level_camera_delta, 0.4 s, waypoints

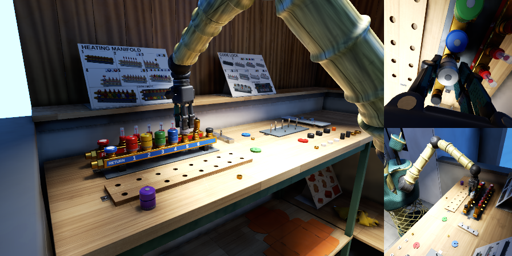R -30 201 870, 6 100 5, -57 0 82, 37. Base. Camera 1218, 0 25 97, 100 0 0

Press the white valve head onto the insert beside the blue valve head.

R500515500500500500490 B500500500
